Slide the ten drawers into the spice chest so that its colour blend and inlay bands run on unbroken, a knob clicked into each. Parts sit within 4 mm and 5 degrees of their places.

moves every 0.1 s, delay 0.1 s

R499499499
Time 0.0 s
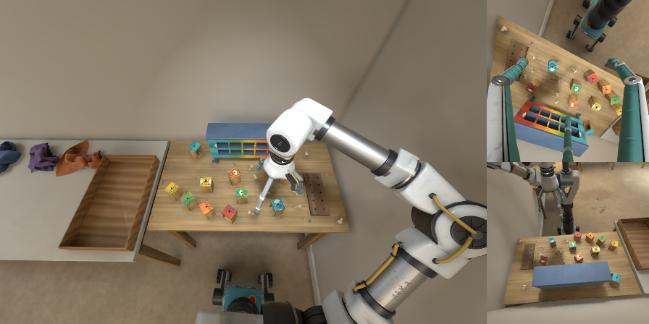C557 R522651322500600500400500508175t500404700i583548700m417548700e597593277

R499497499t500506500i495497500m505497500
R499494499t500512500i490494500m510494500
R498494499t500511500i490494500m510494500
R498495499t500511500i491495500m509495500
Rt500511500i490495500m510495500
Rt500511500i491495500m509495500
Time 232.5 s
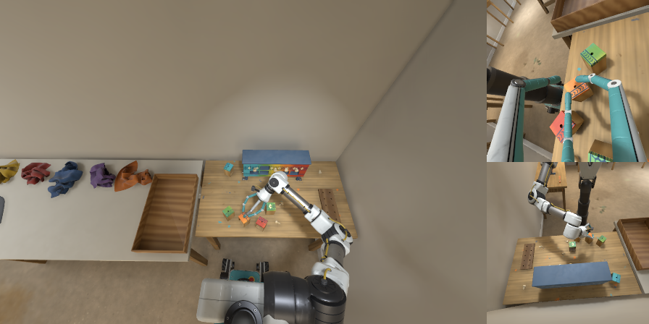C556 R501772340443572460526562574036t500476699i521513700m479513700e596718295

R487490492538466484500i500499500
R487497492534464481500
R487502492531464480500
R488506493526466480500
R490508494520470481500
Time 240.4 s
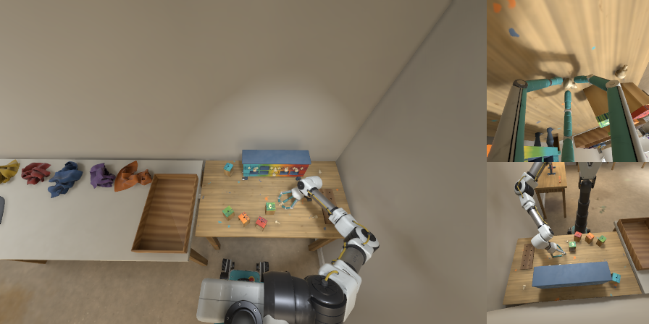C556 R562804369456590495426462444028t500481699i518511699m482511699e613706288

Rt500496501
hold
Rt500495502
Rt500503501i495498500m505497500
Rt500509501i491495500m509495500
Rt500506500i494497500m506497500
Rt500502499i495497498m505497498
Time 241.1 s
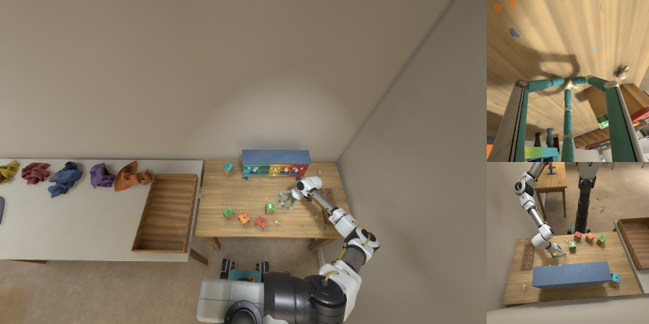C556 R562805369457590496426462444018t500486699i514509700m486508700e613706288

Rt500505497i490493495m510493495
Ri492494496m509494496
Rt500507498i492494497m508494497
Ri493494498m507494498
hold
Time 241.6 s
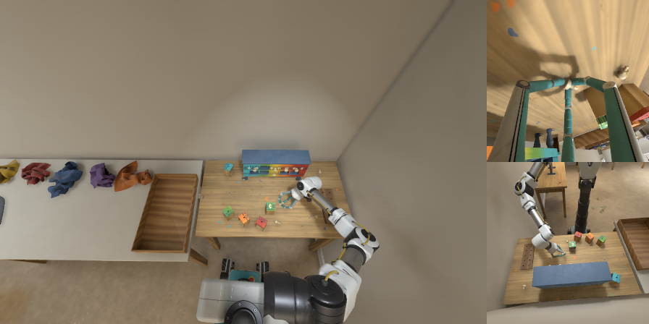C556 R561805368457590496426462444014t500486698i511507698m489507698e613706288

hold
hold
R500496499
R502493499
R504487500501500499500t500508498i494493497m506493497
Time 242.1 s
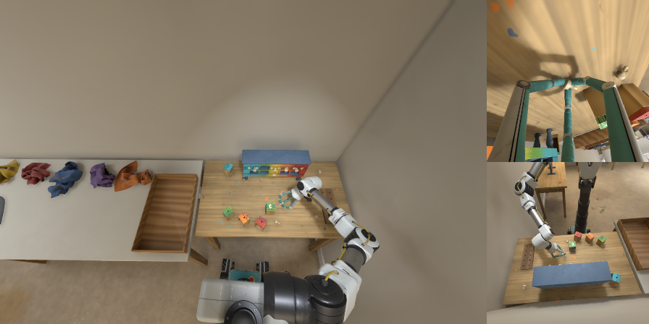C556 R562805368457590495426462444014t500486699i511507699m489507699e613706288

R506482500503500498500
R507480499507500494500
R505482497512500490500
R502487494518500485500
R497491492522500481500
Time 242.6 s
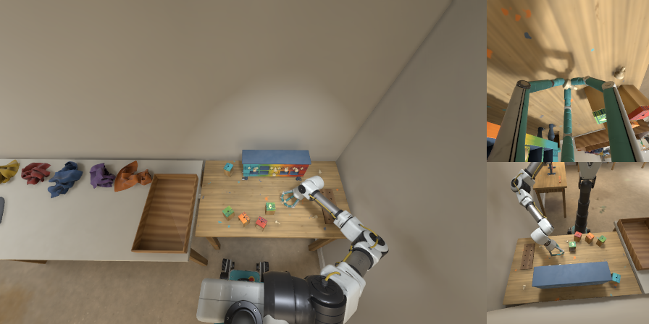C557 R565798369465593504424474441014t500486699i511506699m488506699e618703284

R491493491525500478500
R487490491526499476500
R483483490526499474500i495494498
R480475489525500473500
R475466488525501473500
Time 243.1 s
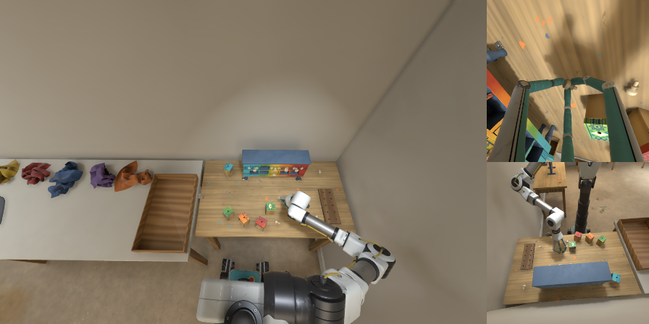C556 R564794367497593537424523439014t500485699i512506699m489506699e622705273

R472461487524501472500
R471461487523501472500m505494498
R471464487521501472500
R472470487517501474500
R473475487513500477500
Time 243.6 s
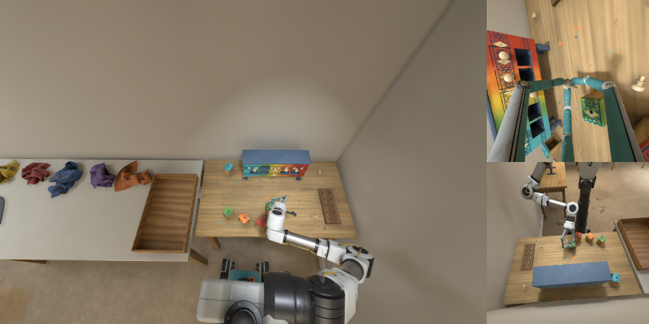C556 R555778364531570565442568455014t500485699i512506699m488506699e612718273

R475481488507498482500
R476487488502496486500
R477493489499495489500
R477499489497495491500i496493498m504493498
R479505490496495492500
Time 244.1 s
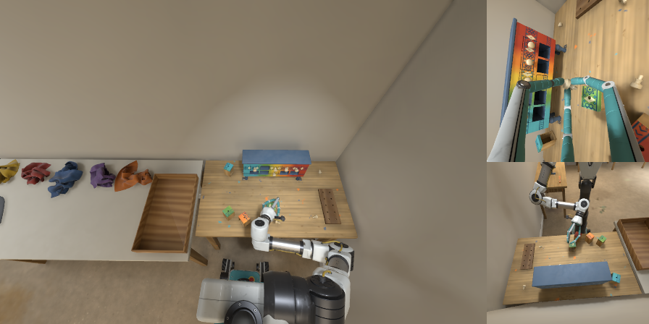C556 R545771359543556571462583458014t500485699i512506699m488506699e600727279

R482510491496496493500e489504506
R487513494497497495500
R491514496498498497500
R495512498
R497509498
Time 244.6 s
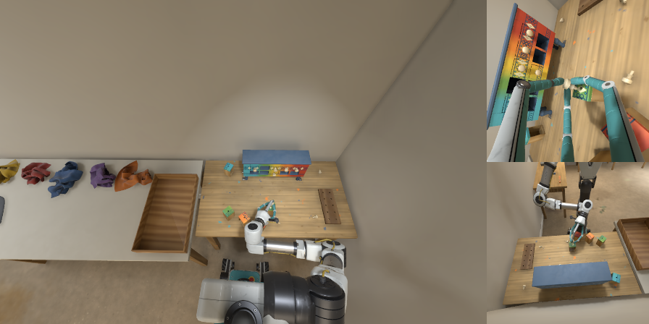C556 R540776357544555571471583453015t500485699i512506699m488505699e594729281

R499505498
hold
hold
hold
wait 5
R499500500501500499500
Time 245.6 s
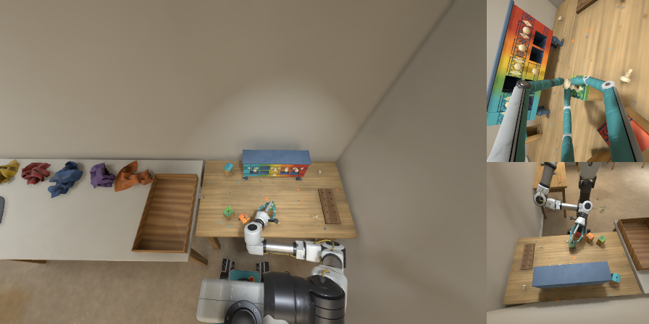C556 R539778357543556571471583452015t500485699i512506699m488505699e593730280

R499501500502499499500
R499503499503499498500
R500503499504500498500
R500503500503500498500
R500503501
